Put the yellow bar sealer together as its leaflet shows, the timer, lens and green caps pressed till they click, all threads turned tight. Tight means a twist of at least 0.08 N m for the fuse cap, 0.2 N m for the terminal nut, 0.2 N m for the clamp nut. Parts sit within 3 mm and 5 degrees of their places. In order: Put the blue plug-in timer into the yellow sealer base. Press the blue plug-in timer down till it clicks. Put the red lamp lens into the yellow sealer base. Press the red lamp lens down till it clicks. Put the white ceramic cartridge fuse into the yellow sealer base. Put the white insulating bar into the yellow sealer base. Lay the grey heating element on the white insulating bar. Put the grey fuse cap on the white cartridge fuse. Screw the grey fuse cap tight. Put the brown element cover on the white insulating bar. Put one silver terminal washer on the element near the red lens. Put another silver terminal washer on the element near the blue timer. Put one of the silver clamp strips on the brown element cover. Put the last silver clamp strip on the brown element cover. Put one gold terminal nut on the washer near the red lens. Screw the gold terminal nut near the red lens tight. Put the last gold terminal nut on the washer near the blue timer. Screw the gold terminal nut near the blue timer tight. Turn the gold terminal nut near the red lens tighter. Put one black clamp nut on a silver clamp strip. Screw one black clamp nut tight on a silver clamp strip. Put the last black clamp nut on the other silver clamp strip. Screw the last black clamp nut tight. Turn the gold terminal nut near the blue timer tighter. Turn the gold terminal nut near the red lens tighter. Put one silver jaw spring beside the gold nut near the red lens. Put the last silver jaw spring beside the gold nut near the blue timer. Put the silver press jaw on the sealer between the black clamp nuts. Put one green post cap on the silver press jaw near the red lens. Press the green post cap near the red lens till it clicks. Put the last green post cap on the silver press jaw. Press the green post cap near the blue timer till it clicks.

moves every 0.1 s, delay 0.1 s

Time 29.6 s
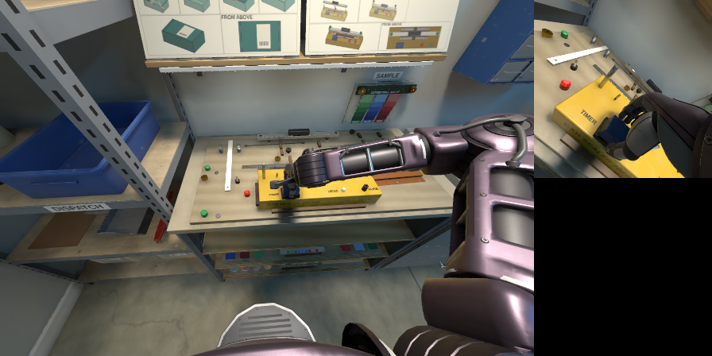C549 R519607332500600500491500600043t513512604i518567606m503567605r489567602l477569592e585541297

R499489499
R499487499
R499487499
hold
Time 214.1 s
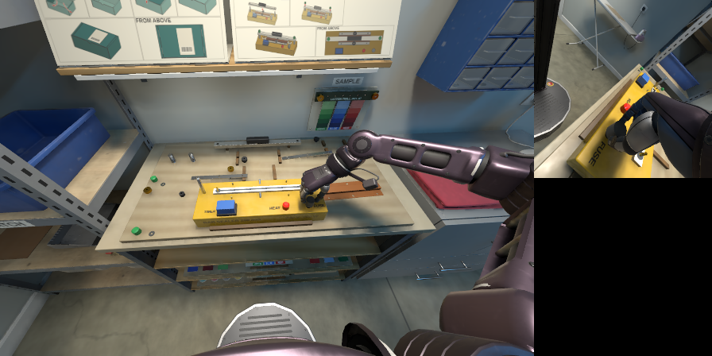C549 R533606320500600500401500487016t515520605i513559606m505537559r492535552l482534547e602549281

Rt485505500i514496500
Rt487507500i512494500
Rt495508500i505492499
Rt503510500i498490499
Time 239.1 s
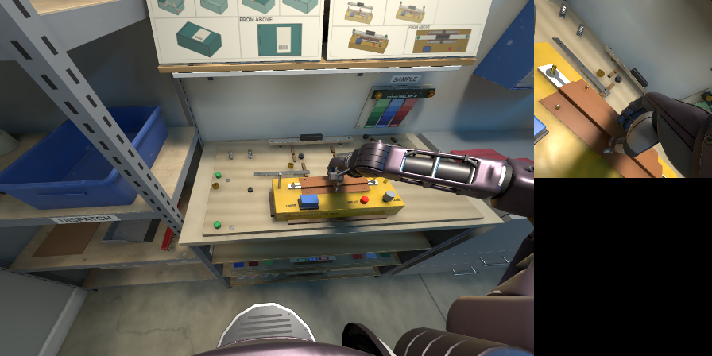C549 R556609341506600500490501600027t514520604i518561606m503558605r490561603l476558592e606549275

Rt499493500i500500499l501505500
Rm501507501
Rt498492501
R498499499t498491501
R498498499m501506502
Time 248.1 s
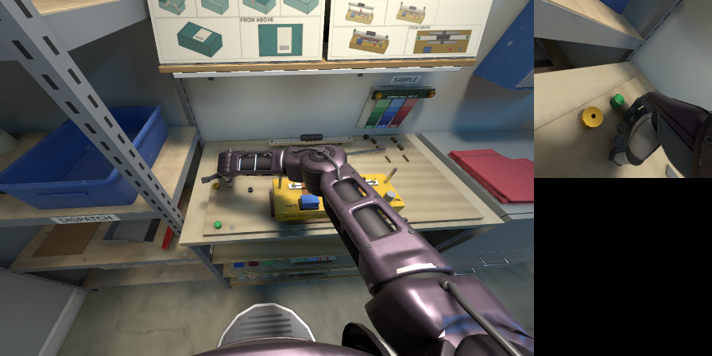C549 R464631360500600500469500595016t513520590i514559591m505536563r492534555l482532550e530566310

Rt501504500i500495500
Rt501503500i501495500
R499500498i500495500
Rt500498500i501495500
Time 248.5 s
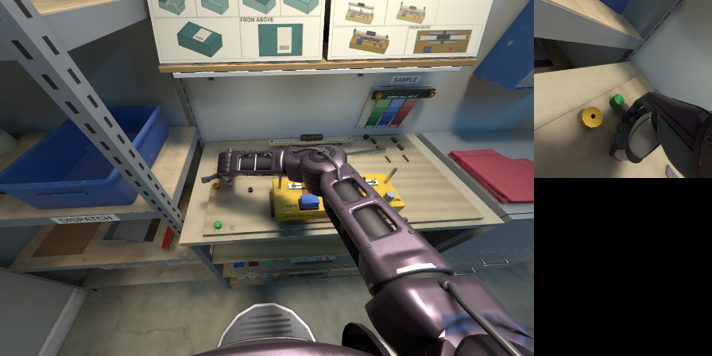C549 R464631360500600500469500595009t515524591i515554591m505536563r492534555l482532550e530566310

R499501499t499496500i500496501
Ri500495500
hold
Ri500495500
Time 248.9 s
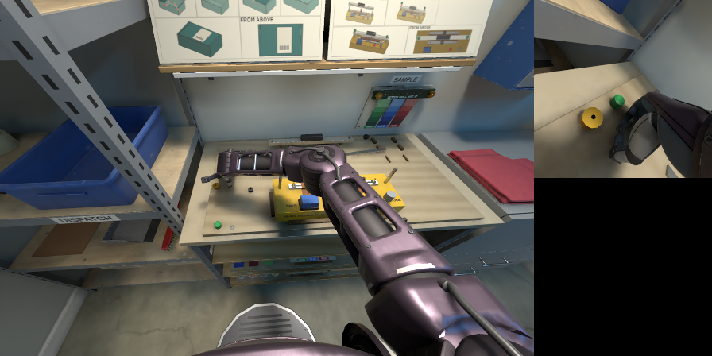C549 R464631360500600500469500595010t514521590i515549591m505536563r492534555l482532550e530566310

R500500498i500496500
Ri500496500
R500501499i500496500
Rt500502500i500499500m500500499
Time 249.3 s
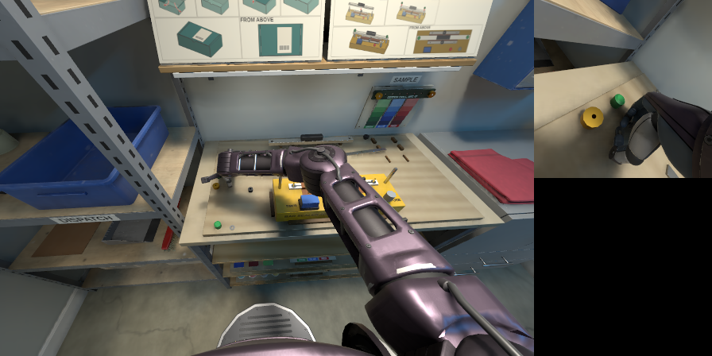C549 R464631360500600500469500595008t514520590i516545591m505536563r492534555l482532550e530566310

Rt501505499i501497499m500500498r500500498l500501499
Ri501497498m500500497l501500498
Rt501505498m500500497r500500497
R499501500m500500497l501500498
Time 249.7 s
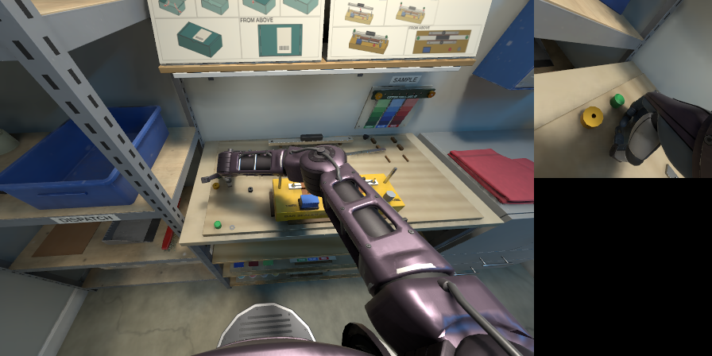C549 R464631360500600500469500595006t514523591i516546592m505536560r492534554l482533548e530566310

Rt500503498m500500497r500500498l501500498
hold
Rm500500497r500500498l500500498
hold
R500498499
R500494499m500501499r500501498l500501499
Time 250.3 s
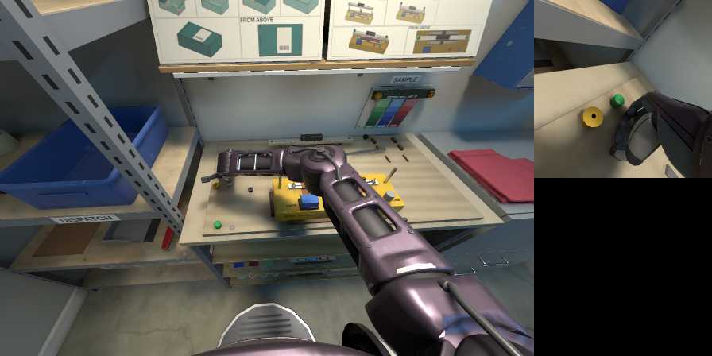C549 R464631360500600500469500595006t514523591i516547592m505536555r492534551l482533545e530566310

R500488500
R500483499
R505477498
R512473497500499500500
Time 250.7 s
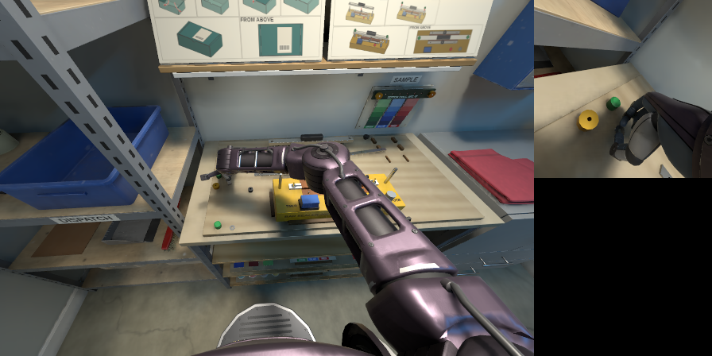C549 R465626359500600500469500595007t515523591i516547592m505537555r492535549l482534545e533562311

R527476497500498500500
R540482495500496500500e544483502
R550486494499496500500e554483498
R554488492499496500500
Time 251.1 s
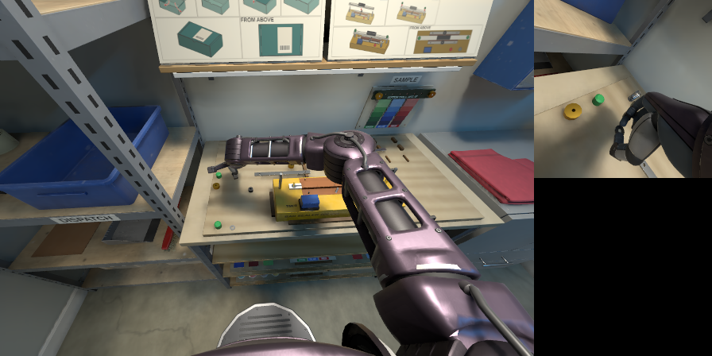C549 R476618358500600500466500594007t515523591i516547592m505537555r492535549l482534544e549556311

R555489492499496500500
R556490492500495500500
R556491493500495500500e553490483
R555492493500495499500
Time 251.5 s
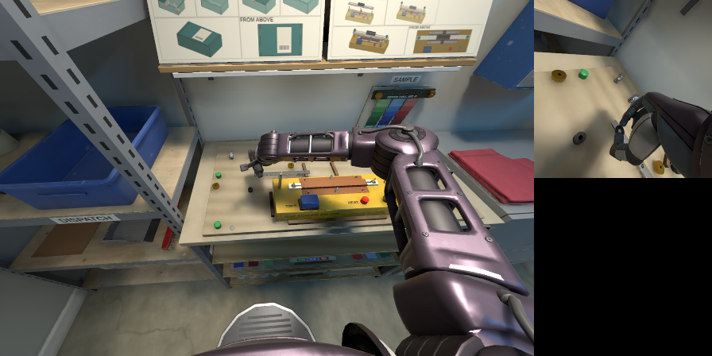C549 R498614355499600500460500592007t515523591i516547592m505537555r492535549l482534544e570552306

R555492493500496499500
R554493492499496500500
R555493493499496500500
R555493493500495500500e539492468
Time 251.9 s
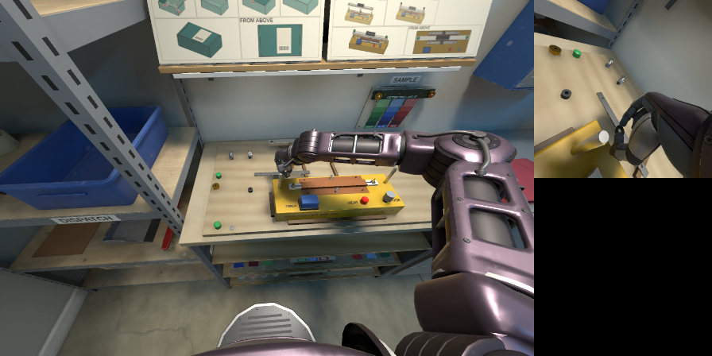C549 R520611352500600500455500589007t515523591i516547592m505537555r492535549l482534544e588550295

R554493492500495499500
R555493492500496499500
R554493493499496500500
R555493493500496500500
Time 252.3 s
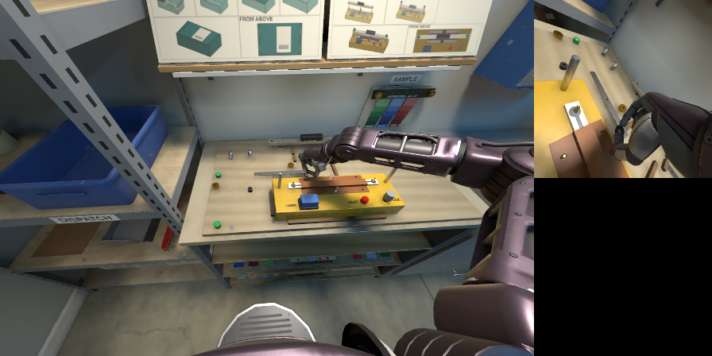C549 R542608349500600500450500586007t515523591i516547592m505537555r492535549l482534544e601548281

R555493493500495500500
R556493493500495499500
R555493493500495499500
R554493493500495499500
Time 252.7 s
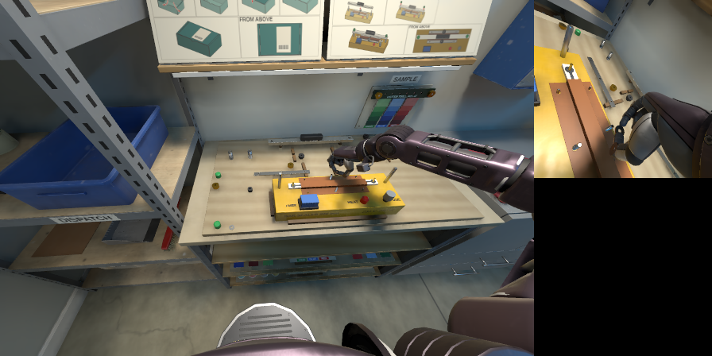C549 R564606347500600500444500583007t515523591i516547592m505537555r492535549l482534544e609549269

R554495493500495499500
R550497494500496499500e506501484
R539504495500497500500e503500490
R526509497500498500500
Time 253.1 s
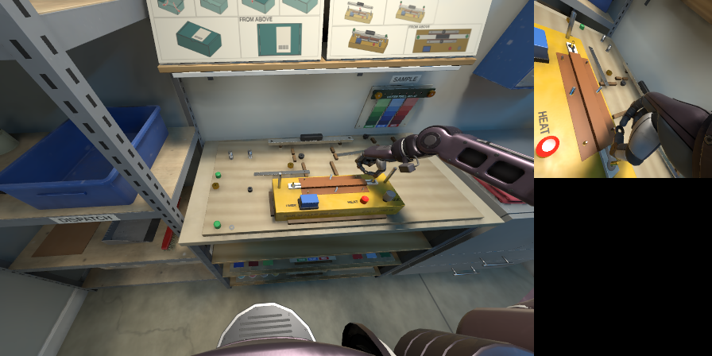C549 R585604344500600500440500580007t515523591i516547592m505537555r492535549l482534544e612550262

R513509498
hold
hold
hold
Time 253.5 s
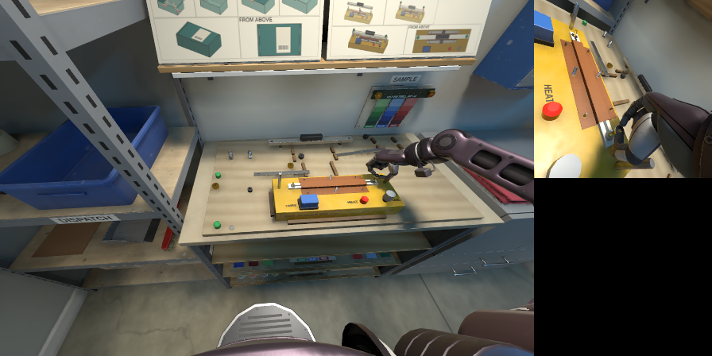C549 R590607343500600500439500579007t515523591i516547592m505537555r492535549l482534544e612551262

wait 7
R498500500
Rt499502498i501494496m500500499r500501499l500501499
hold
hold
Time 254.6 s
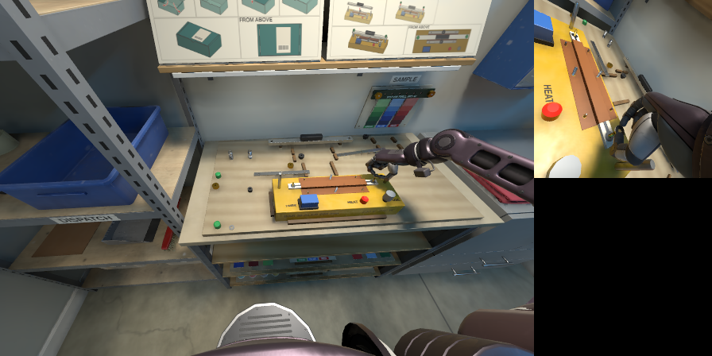C549 R590607343500600500439500579007t514523591i516547592m505537554r492535549l482534544e612551262

R499500499
R498502499
R498504498
R498506499500500499500
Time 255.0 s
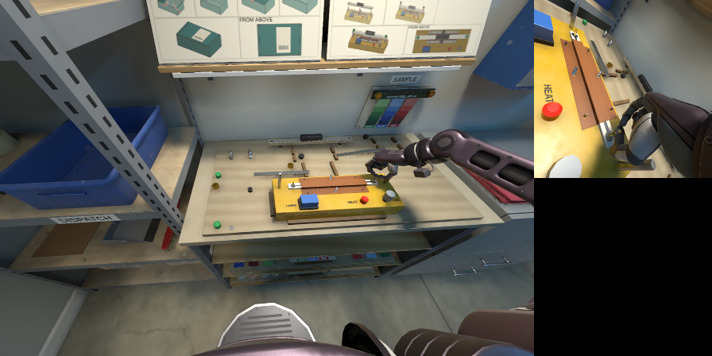C549 R589608343500600500439500579007t514523591i517547592m505537554r492536548l482535544e612551262

R499505499
R499504499
R499503499
R499503499
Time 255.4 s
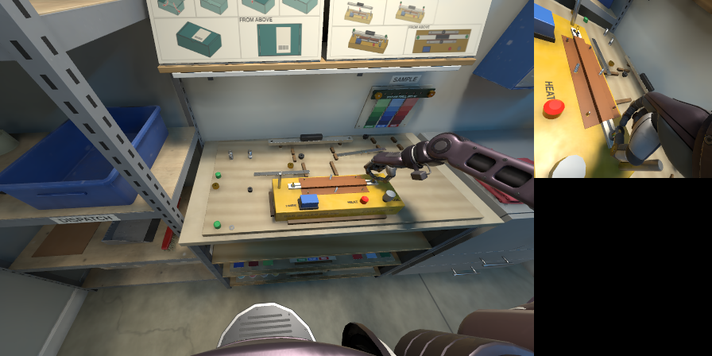C549 R589610343501600500439501579007t514523591i517547592m505537554r492536548l482535544e612551262

R499503499
R499503499
R499503500
R499503500
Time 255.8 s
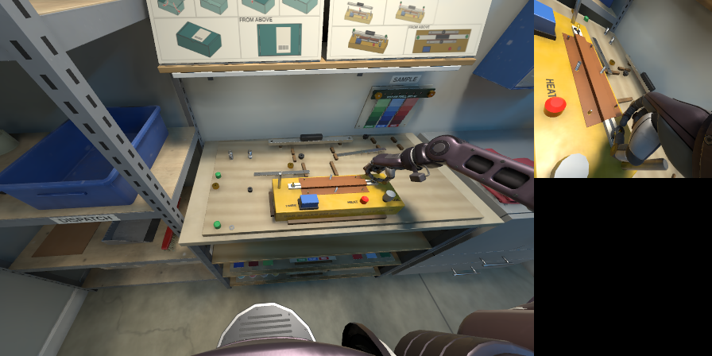C549 R589611343501600500439501579007t514523591i517547592m505537554r492536548l482535544e612552262

R499503499
R499503499
R499503499
R499503500
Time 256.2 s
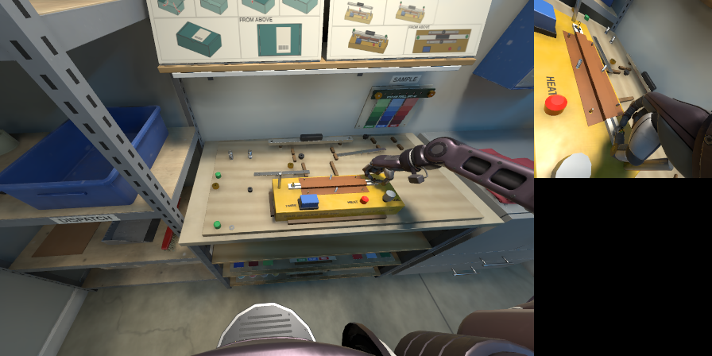C549 R590613343501600500439501579007t514523591i517547592m505537554r492536548l482535544e612552263

hold
hold
hold
Rt500502499i500496498
Rt500501500i500499500
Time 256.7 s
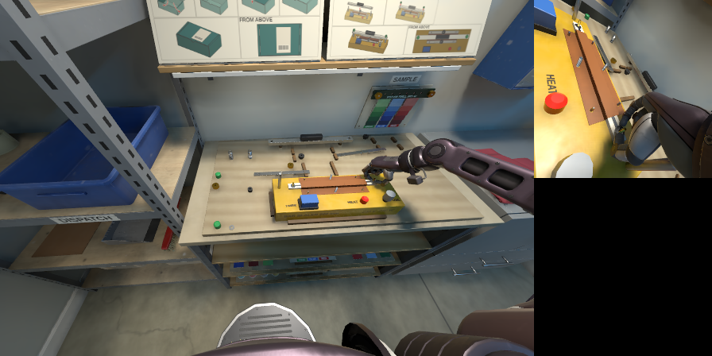C549 R590613343501600500439501579007t514523591i517547592m505537554r492536548l482535544e612552263

Rt500499500i500501500
Rt500496500i500503500
Rt499494501i500506500
Rt500496500i499510500m500499504r500498502l500500502
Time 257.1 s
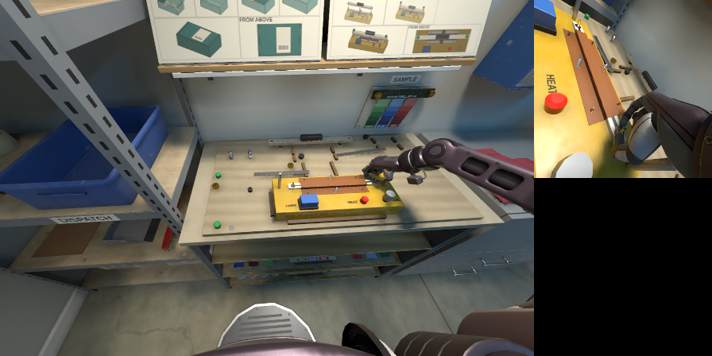C549 R590613343501600500439501579009t514521591i517548592m505537554r492536548l482535544e612552263

Rt500501499i498508500m500500505r500498503l500500503
Rt501503499m500500505r500498503
Rm500500505r500500505l500498504
R499497499
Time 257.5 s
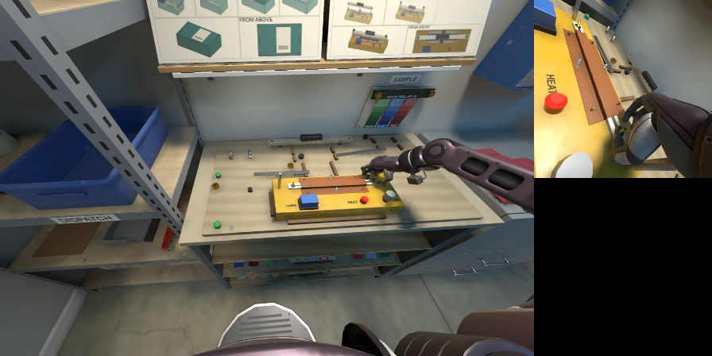C549 R590613343501600500439501579014t514520591i515557592m505537559r492533551l482535546e612552263

R499495499m500500503l500499502
R499492499r500500502l500500501
R498490499l501500501
R498486499
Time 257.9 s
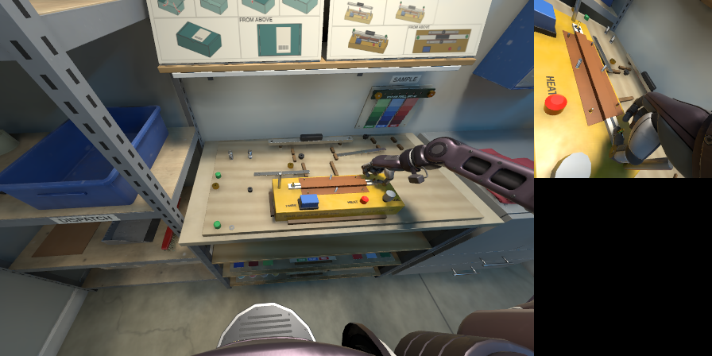C549 R590611343501600500439501579014t514521591i515557592m505537562r492534555l482533549e612552262

R498485500
R499489500
hold
hold
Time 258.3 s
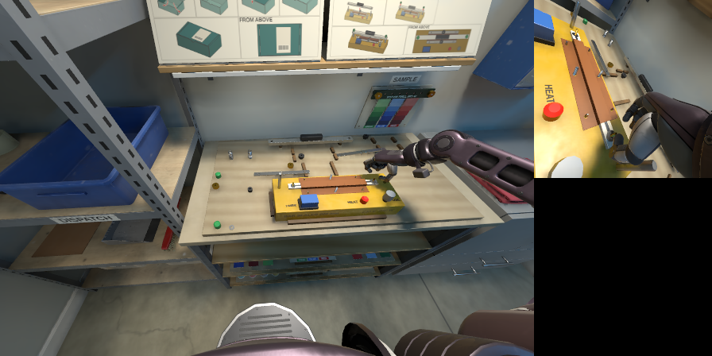C549 R589607343501600500439501579013t514521591i515557592m505537562r492534556l483533550e612551262

hold
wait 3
R489499496t500498500i500502500
R477498493
R462496488500501500500
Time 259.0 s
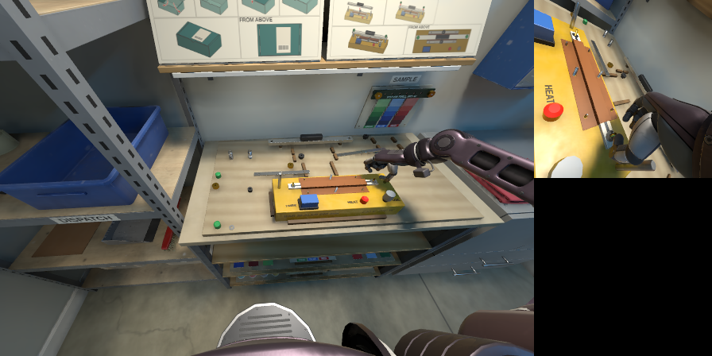C549 R587607342501600500439501579015t514521591i515558592m505537562r492534556l483533550e612551261

R452495485500502500500
R445495483500503500500
R444495483
R444495483500502501500e495494511
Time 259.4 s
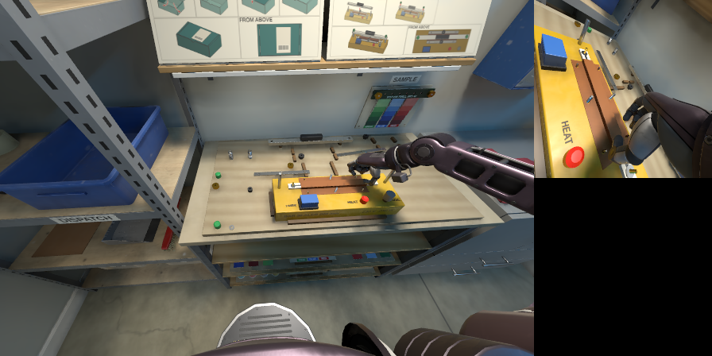C549 R569605337501600500441501581016t514519591i515559592m505537562r492534556l483533550e612550261

R444496483500503501500e492493517
R443496483
R444496483500503500500
R444495484
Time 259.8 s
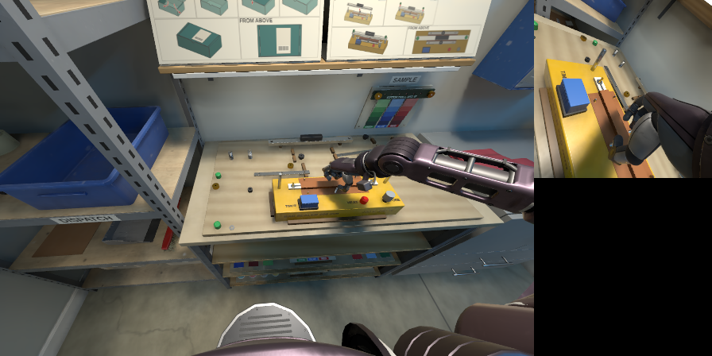C549 R547604331501600500443500582016t514519591i515559592m505537562r492534556l483533550e609548269

R444495483500503501500
R444496483e473495537
R445498483499503501500e467495540
R445504484499503500500e463498542
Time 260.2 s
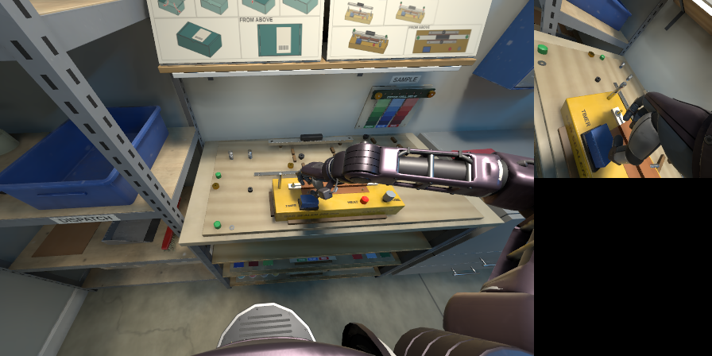C549 R525602325501600500446500584016t514519591i515559592m505537562r492534556l483533550e599546284

R445509484
R447516484500502500500
R447519484500502501500
R448520484500503501500e444512532
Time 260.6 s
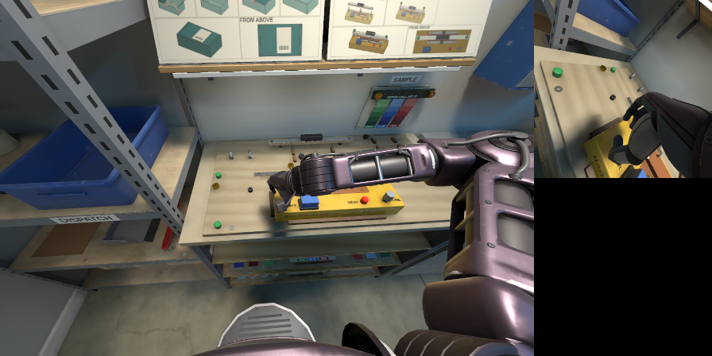C549 R505606319501600500448501586016t514519591i515559592m505537562r492534556l483533550e581550300

R448521483e438501529
R449520484501502500500e432488524
R450520484501502500500e429486518
R459516487e441490510
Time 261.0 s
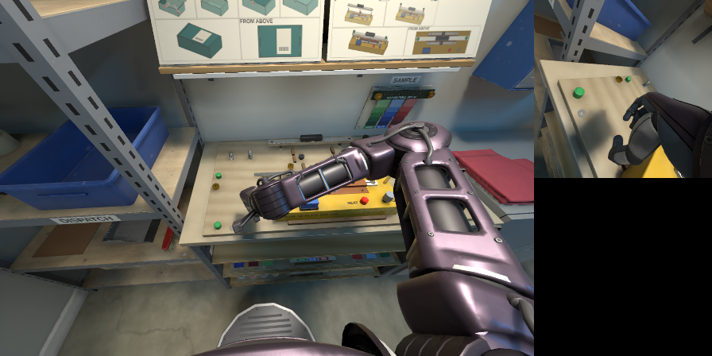C549 R484615313500600500451500587016t514519591i515559592m505537562r492534556l483533550e554548310

R470511490500501500500e461498505
R485506494e479502501
hold
hold
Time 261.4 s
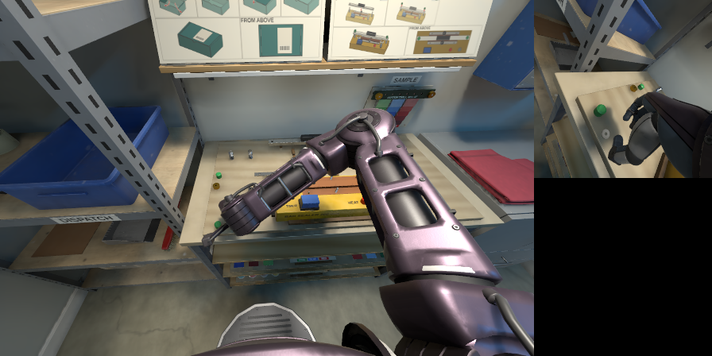C549 R474619310501600500452500588016t514519591i515559592m505537562r492534556l483533550e544547312

R499499500
hold
hold
hold
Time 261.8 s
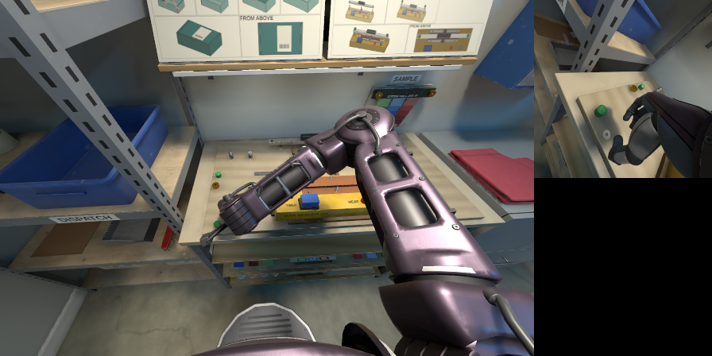C549 R474618310500600500452500588016t514519591i515559592m505537562r492534556l483533550e544547312

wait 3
R500510501500501500500
R499521502
R499525502
R499522501
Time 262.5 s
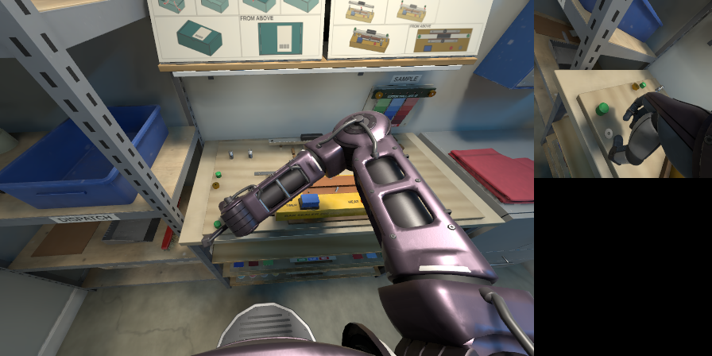C549 R474623311500600500453500588016t514519591i515559592m505537562r492534556l483533550e543552312

R500517500
R499511499
R499506499
hold
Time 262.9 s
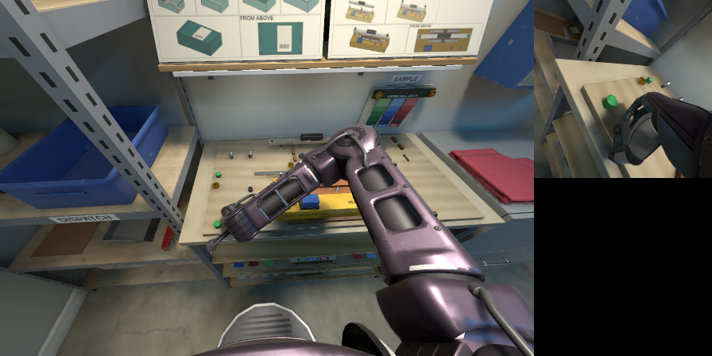C549 R474629311500600500453500588016t514519591i515559592m505537562r492534556l483533550e543557312

hold
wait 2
R500501499
R500502499
hold
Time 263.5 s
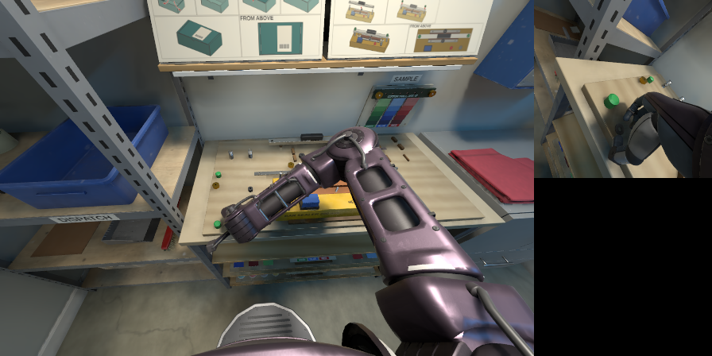C549 R474630311500600500453500588016t514519591i515559592m505537562r492534556l483533550e543557312

R499501500
Ri499500500
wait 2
Rt500505499i500495500
R500501499t500505500
hold
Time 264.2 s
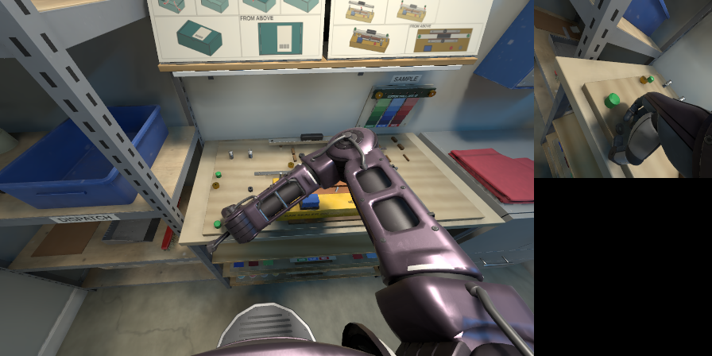C549 R474630311500600500453500588013t514521591i514557591m505537562r492534556l483533550e543557312

Rt500503500i500495500
hold
Rt500498500i500496501
Rt500496500i501496501
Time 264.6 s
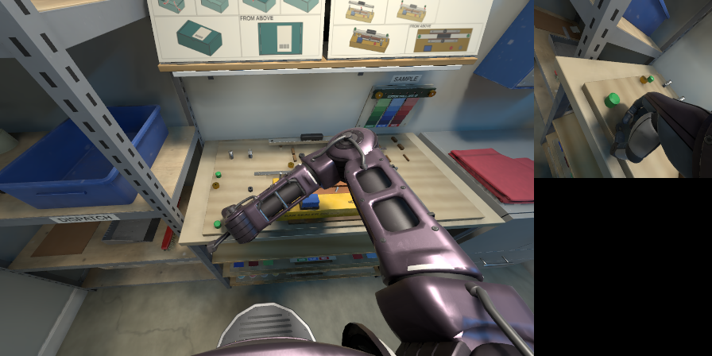C549 R474630311500600500453500588007t514525590i515552591m505537562r492534556l483533550e543557312

Ri501496500
Ri501495500
Ri500495500
hold
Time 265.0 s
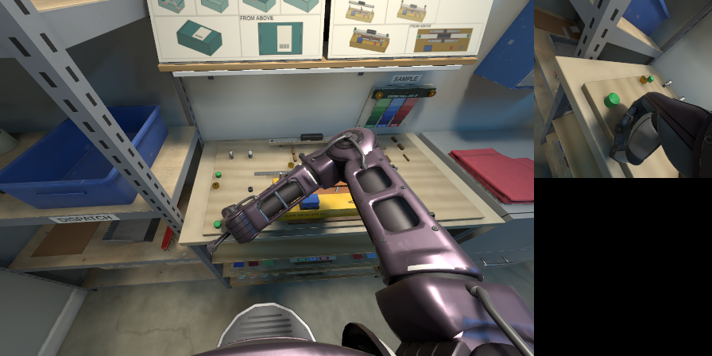C549 R474630311500600500453500588008t514521590i516548591m505537562r492534556l483533550e543557312

Ri500496500
Rt500502500i500499500
Rt501505498i501497498m500500498r500500498l500500499
Rm500500497l500500498
